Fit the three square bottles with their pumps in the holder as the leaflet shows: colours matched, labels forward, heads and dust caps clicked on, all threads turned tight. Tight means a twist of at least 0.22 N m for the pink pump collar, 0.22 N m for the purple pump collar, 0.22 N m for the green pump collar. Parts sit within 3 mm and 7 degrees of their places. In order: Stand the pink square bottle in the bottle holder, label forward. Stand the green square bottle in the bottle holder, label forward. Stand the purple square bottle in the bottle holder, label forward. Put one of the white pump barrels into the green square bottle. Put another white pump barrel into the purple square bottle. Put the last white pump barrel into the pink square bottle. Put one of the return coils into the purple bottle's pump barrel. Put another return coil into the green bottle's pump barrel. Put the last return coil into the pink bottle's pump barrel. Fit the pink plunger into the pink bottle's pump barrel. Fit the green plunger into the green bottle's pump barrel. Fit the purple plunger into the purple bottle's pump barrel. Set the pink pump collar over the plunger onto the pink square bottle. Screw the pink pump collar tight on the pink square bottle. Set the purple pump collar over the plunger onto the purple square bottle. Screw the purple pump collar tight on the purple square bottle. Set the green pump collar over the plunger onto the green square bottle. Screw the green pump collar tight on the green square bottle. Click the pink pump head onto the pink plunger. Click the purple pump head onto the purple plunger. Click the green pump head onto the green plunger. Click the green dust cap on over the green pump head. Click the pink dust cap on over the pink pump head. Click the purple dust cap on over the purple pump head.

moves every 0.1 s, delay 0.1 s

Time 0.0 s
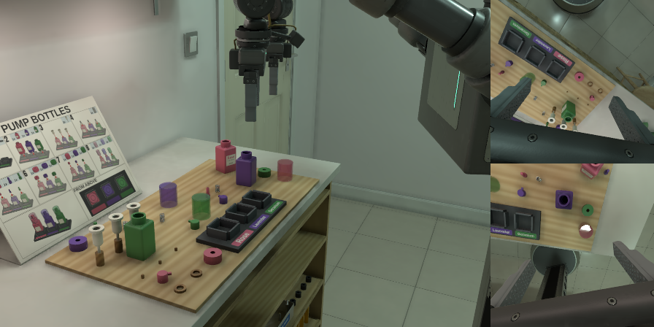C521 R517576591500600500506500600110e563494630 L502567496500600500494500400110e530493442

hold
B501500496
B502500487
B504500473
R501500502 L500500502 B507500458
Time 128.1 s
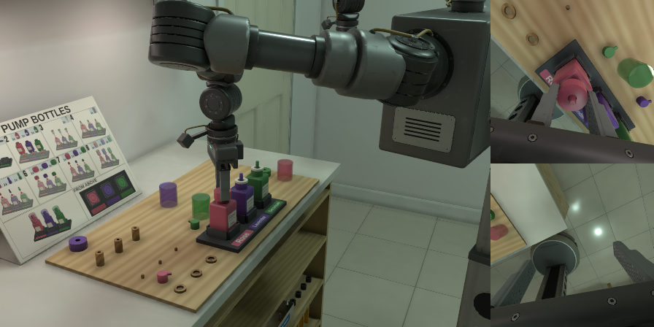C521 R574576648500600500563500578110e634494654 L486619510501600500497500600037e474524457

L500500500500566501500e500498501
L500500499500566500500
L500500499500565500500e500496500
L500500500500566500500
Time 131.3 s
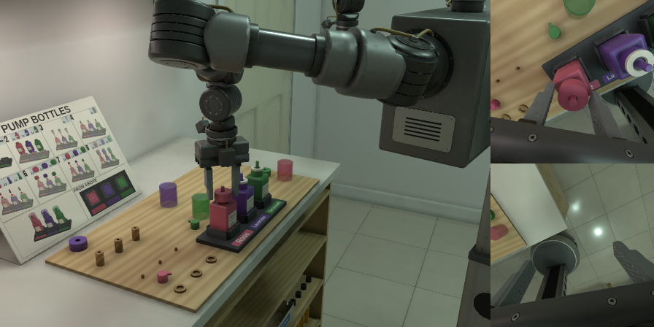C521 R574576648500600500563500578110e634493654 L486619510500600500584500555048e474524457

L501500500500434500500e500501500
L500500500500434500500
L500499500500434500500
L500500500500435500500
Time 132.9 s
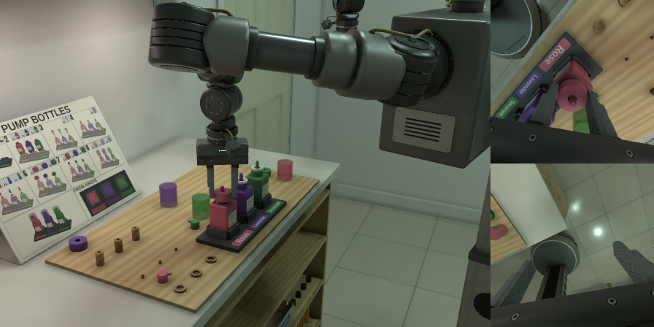C521 R574576648500600500563500578110e634494654 L486619510500600500400500491038e473526456

hold
L500500500500504500500
L500500500500524500500
L500500500500546500500
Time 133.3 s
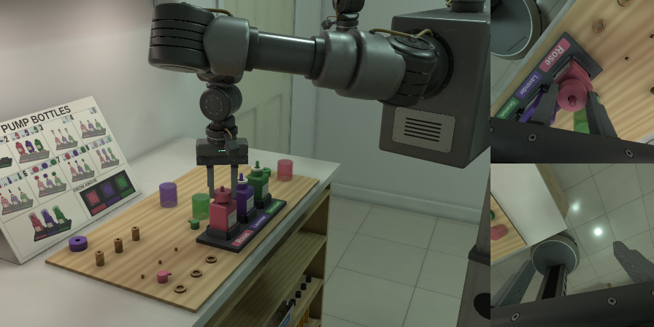C521 R574576648500600500563500578110e634494654 L486619510500600500400500502038e473526456

L500500500500560500500e500498501
L500500500500564500500
L500500500500565500500
L500500500500564500500e500498501
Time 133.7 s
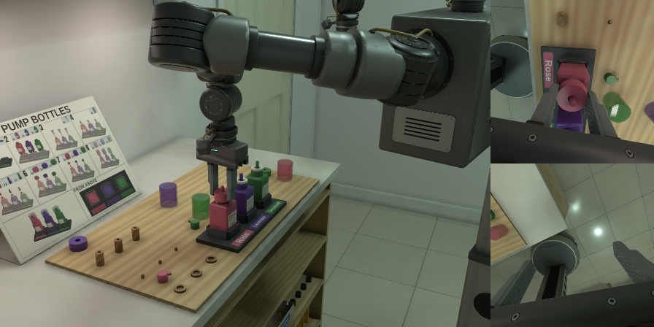C521 R574576648500600500563500578110e634494654 L486619510500600500433500574038e473526457

L500500500500565500500
L500500500501565500500
L500500499500565500500e500497499
L500500499500565500500
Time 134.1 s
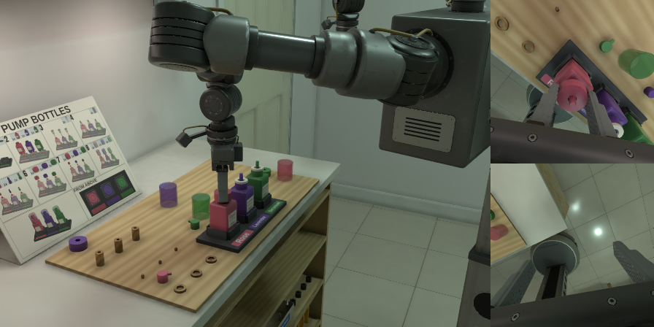C521 R574576648500600500563500578110e634494654 L486619510500600500513500599038e474525457

L500500500500564500500
L500500500500565500500e500497501
L500500499500565500500
L500500499500565500500
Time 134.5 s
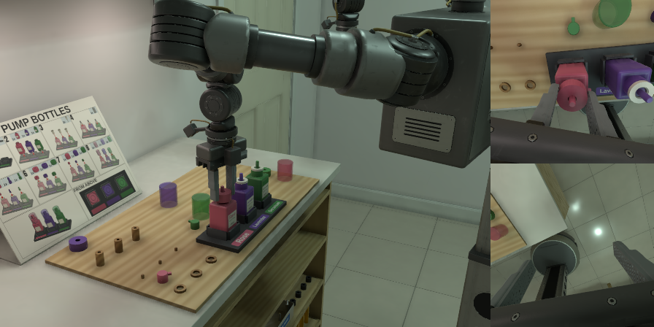C521 R574576648500600500563500578110e634494654 L486620510500600500584500554038e474524457

L500500499500564500500e500498500
L500500499500565500500
L500500499500565500500
L500500500500565501500e500496502
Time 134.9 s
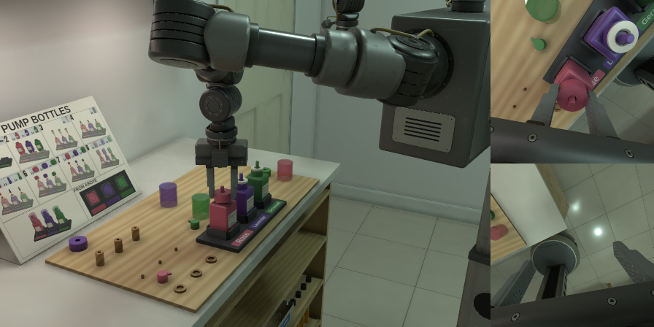C521 R574576648500600500563500578110e634494654 L486620510500600500596500472038e474524457

L500500500500565500500
L500500500500562500500
L500500500500545500500
L500500500500526500500
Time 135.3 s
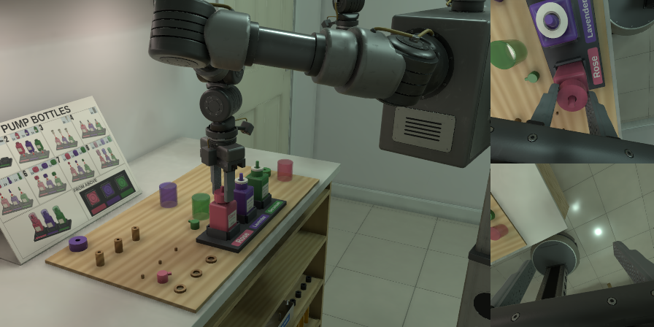C521 R574576648500600500563500578110e634494654 L486620510500600500548500412038e474523457

L500500500500512500500
hold
hold
hold
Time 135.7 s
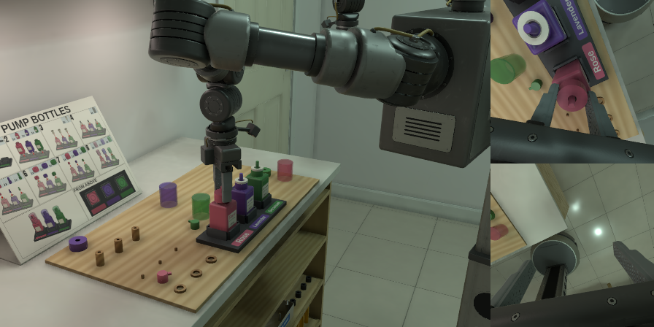C521 R574576648500600500563500578110e634494654 L486620510500600500540500408038e474523457

L500500499500501500511
hold
hold
L500500500
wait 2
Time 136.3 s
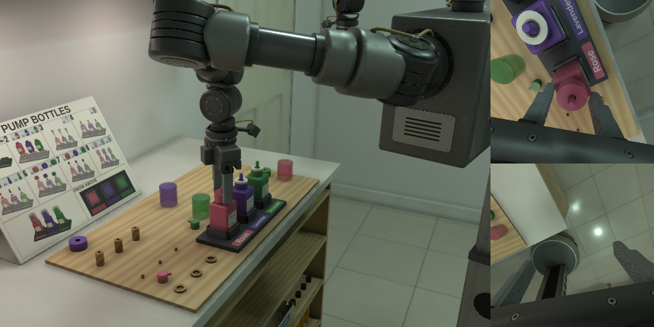C521 R574576648500600500563500578110e634494654 L486620510500600500539500408049e474523457

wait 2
L500488500e502489497
L499477499500499500506e504483494
L495476499500495500500e505482494
L490485498500490500500e503492492
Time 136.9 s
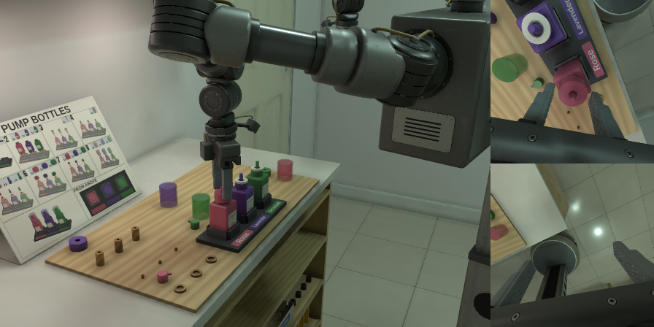C521 R574576648500600500563500578110e634494654 L486614510500600500540500408055e475519456

L477495498500479499500e501500489
L465500496501469498500e501506486
L452507494502458498500e500511484
L445511493502451498500e499514487
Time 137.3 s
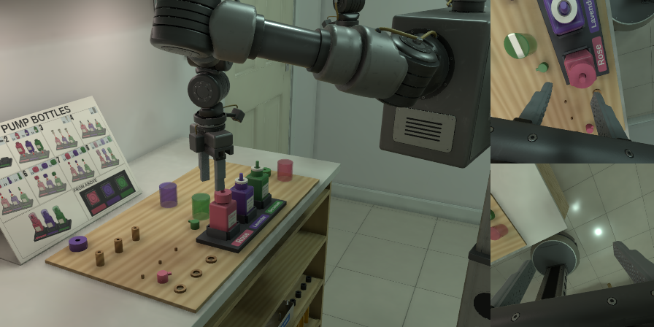C521 R574576648500600500563500578110e634494654 L476612509502600501566500425055e476520451

L440515493502446499500e498516493
L439518494502445499500e497518499
L438523494503444500500e496521504
L437526494503444501500e495523508
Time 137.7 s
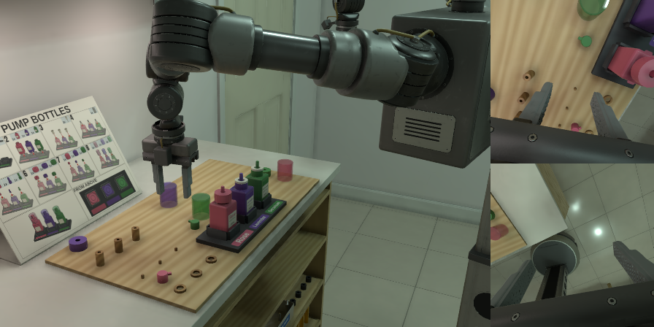C521 R574576648500600500563500578110e634494654 L453618505502600506599499487055e474527450

L437528493503445502500e495524513
L436528492503444502500e495524520
L437526492503445503500
L438522493502446503500
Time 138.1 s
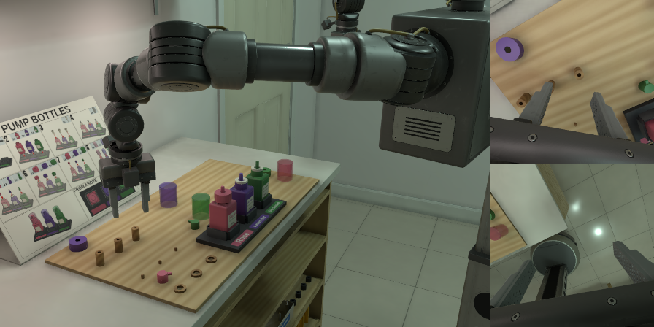C521 R574576648500600500563500578110e634494654 L429629501496600508582499557055e472536457

L445518494501452503500
L454515496501460503500
L468511497500472503500
L479507499500482503500
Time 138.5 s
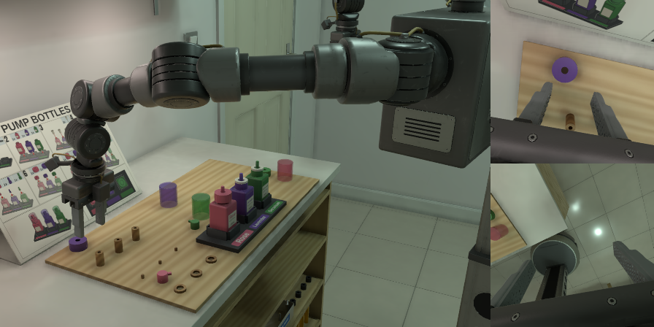C521 R574576648500600500563500578110e634494654 L409636498489599505535499594055e471546473

L490503500500491502500
hold
hold
L500500500
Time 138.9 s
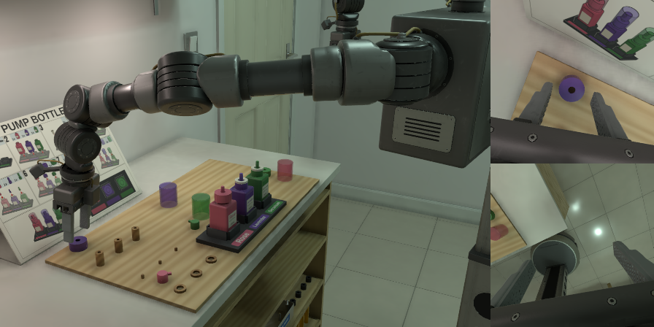C521 R574576648500600500563500578110e634494654 L406637497487599504523500597055e472548477

hold
L500502500
L500506500
L500511499
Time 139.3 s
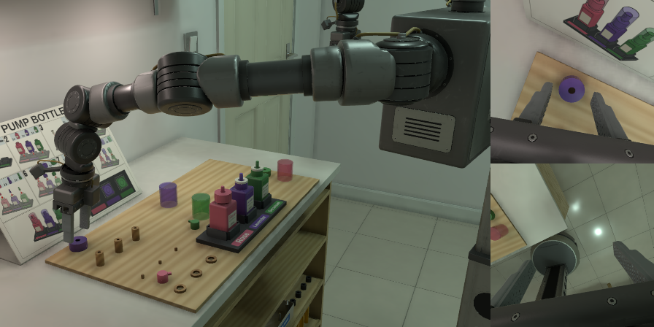C521 R574576648500600500563500578110e634494654 L406638497486599504523500597055e472549477

L500515499
L500515500
L500511501
L500506501
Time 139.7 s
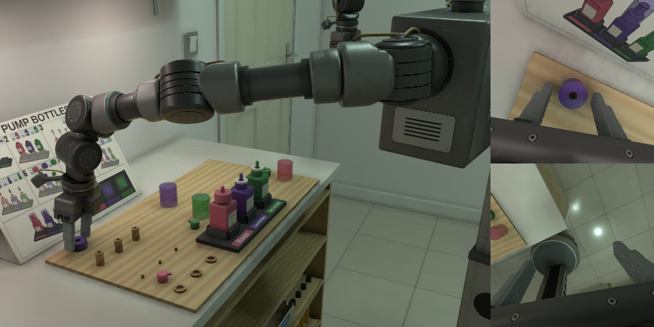C521 R574576648500600500563500578110e634494654 L406643497487599504524500597055e472553479

hold
hold
hold
L500500499500500500473
hold
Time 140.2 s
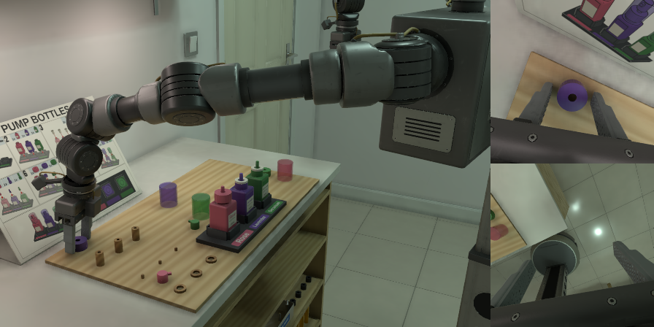C521 R574576648500600500563500578110e634494654 L406644497486599504524500597055e472554480

hold
hold
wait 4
L500498500
L500496500
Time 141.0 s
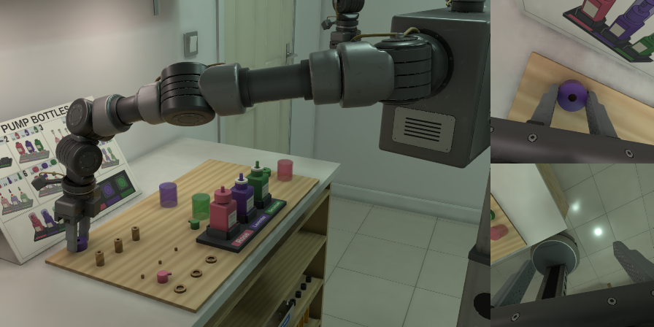C521 R574576648500600500563500578110e634494654 L406644497486599503524500597038e472554480

L500492500
L501488501500499500500
L507484502500495500500
L515480504500490499500
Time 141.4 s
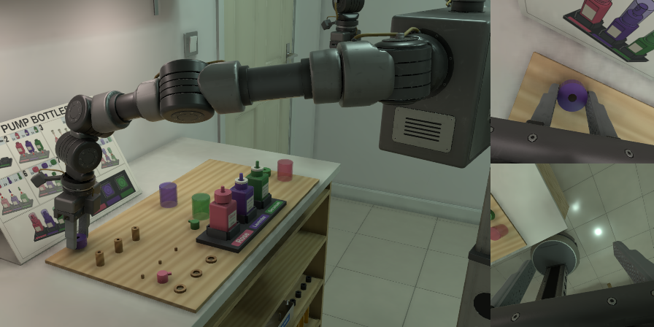C521 R574576648500600500563500578110e634494654 L406640497486599503523500597038e472550477

L526475507500482499500
L536471511500475499500
L547468515500466500500
Re500500500 L555467518500461500500e500476481
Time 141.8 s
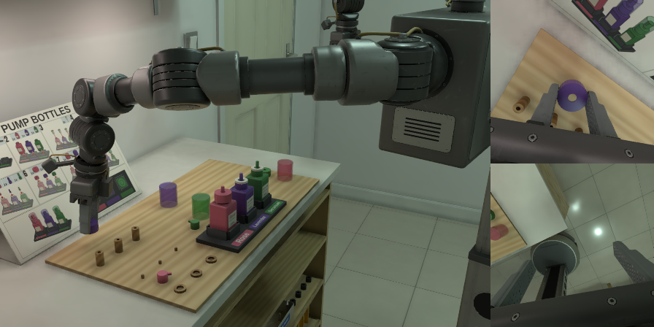C521 R574576648500600500563500578110e634494654 L416631501486599500497500600038e471542464

L560467519500457500500e501469493
L563468519500456499500e502460506
L564471519499455498500e503461515
L564474519499455498500e505460522
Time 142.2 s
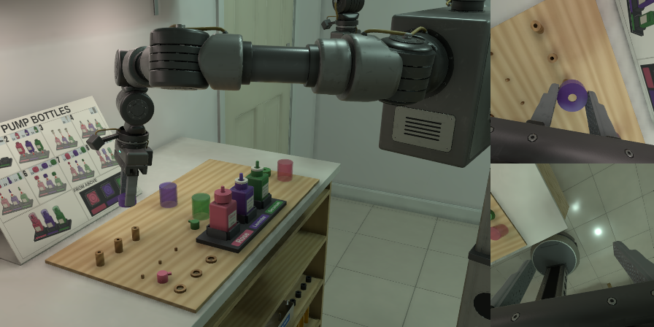C521 R574576648500600500563500578110e634494654 L438618509487599493444498583038e472529464

L564478519499455498500e507460525
L564482518500455498500e508465525
L564486519500455498500e509470527
L563490519499456498500e508479528
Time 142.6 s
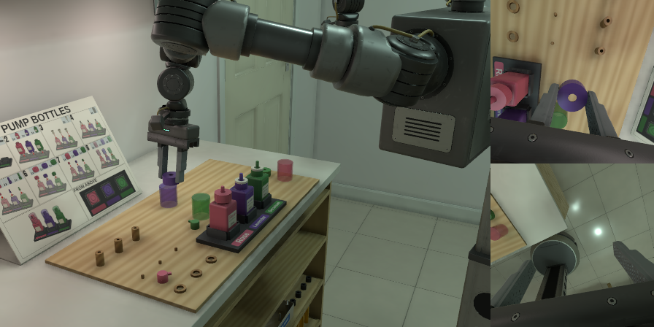C521 R574576648500600500563500578110e634494654 L463610518494599488407499536038e475515473

L562495519499457498500e505491525
L561498520500458499500e503500523
L552501517500463499500e502504520
L543501514500470499500
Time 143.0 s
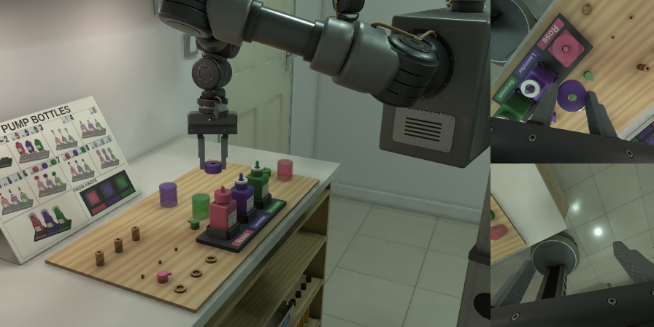C521 R574576648500600500563500578110e634494654 L485608526501599486402499481038e476513482

L530501509500479498500
L520502506500487499500
L509501503500493499500
hold
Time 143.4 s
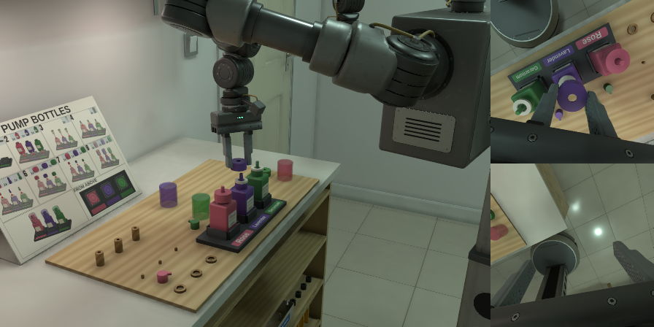C521 R574576648500600500563500578110e634494654 L496608530506599488410500457038e476514486

hold
hold
L501506500
L501512500
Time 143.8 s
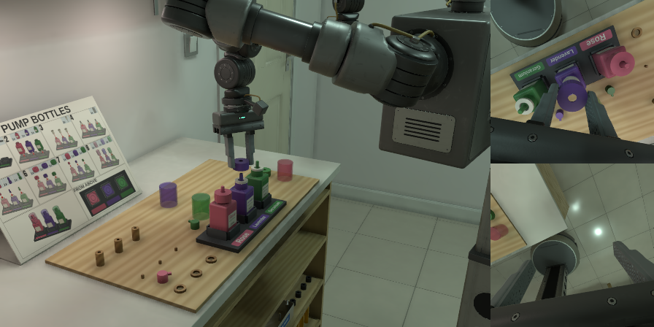C521 R574576648500600500563500578110e634494654 L496609530507599488410500455038e476515485

L501515500
L500514500
L500512500
L500510500
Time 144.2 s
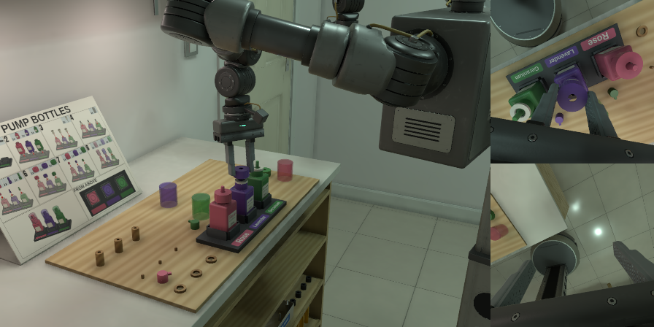C521 R574576648500600500563500578110e634494654 L496614530507599487410500456038e475519487

L500508500
L500508500
hold
L500506500
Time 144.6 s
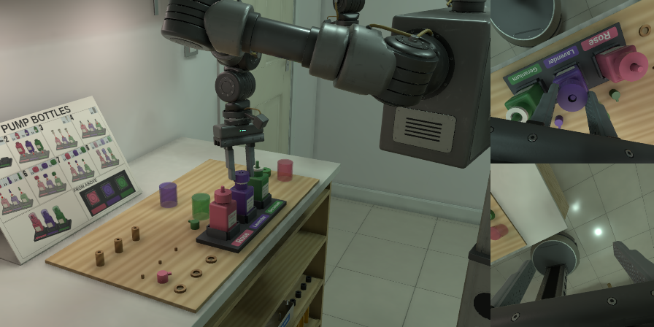C521 R575576648500600500563500578110e634494654 L496617530506599487410500456038e475521488

hold
hold
hold
L500502499499500500517
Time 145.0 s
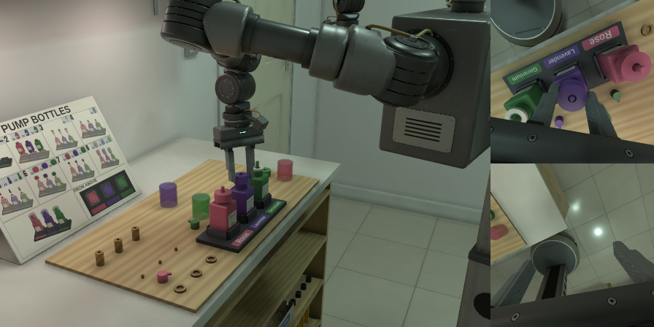C521 R575576648500600500563500578110e634494654 L496617530506599488410500456038e475521487

hold
hold
hold
hold
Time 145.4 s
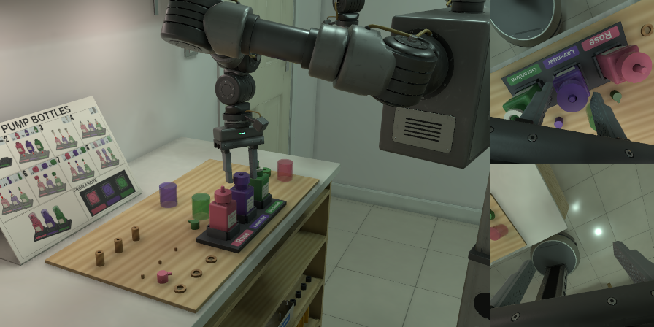C521 R574576648500600500563500578110e634494654 L496618530507599487410500456055e475521488

L500499500
hold
L500499500502500501500
L500499500504500502500
L500500500507500503500
L500500500508500504500
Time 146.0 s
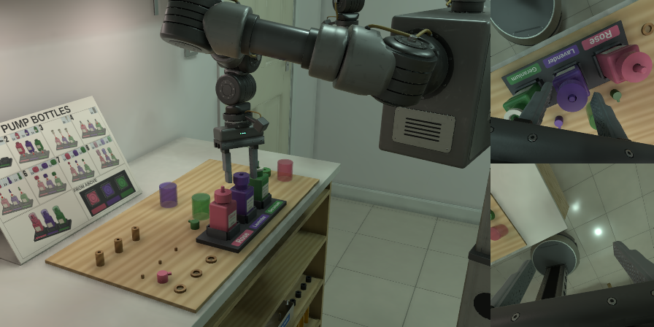C521 R574576648500600500563500578110e634494654 L496617530505599490410500456055e474521485

L500500500508500503500
L500499500506500502500
hold
L500500501501500501500
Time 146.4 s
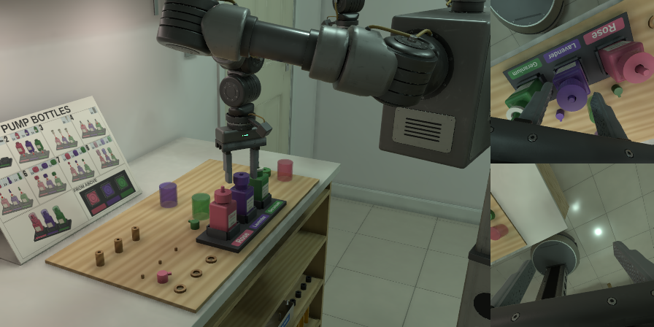C521 R574576648500600500563500578110e634494654 L496617530501600499410500456055e473522481

hold
L501500500500500500473
hold
hold
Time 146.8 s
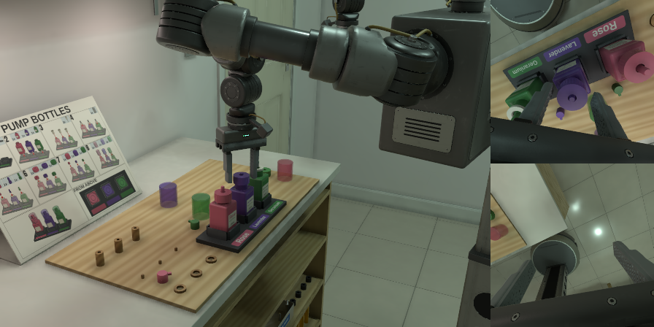C521 R574576648500600500563500578110e634494654 L496617531500600500410500455044e473522481

hold
hold
hold
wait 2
L500500500500523500500e501496502
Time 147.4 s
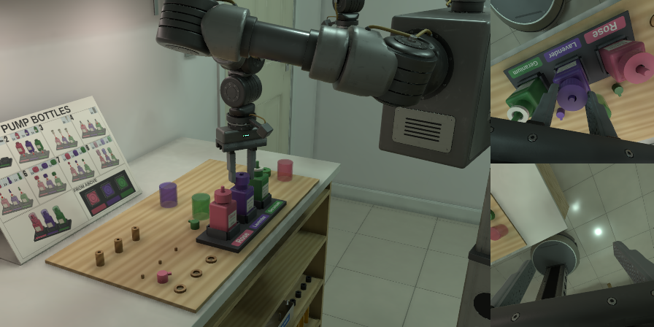C521 R574576648500600500563500578110e634494654 L496617530500600500410500455038e473522481

L500500500500546500500
L500500500500561500500
L500500500500563500500e501497502
L500500500501562500500
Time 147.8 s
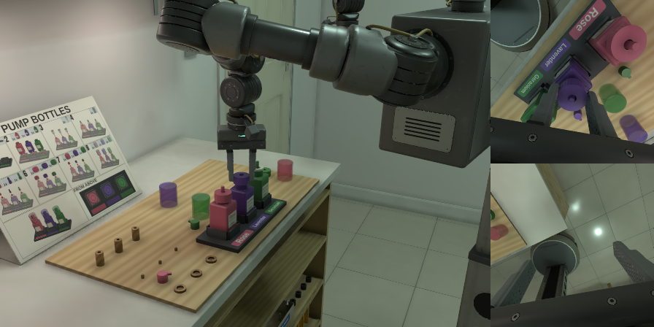C521 R574576648500600500563500578110e634494654 L496617530500600500401500513038e474521481

L500500500501562500500
L500500500501562500500e501496500
L500500500500562500500
L500500500500563500500
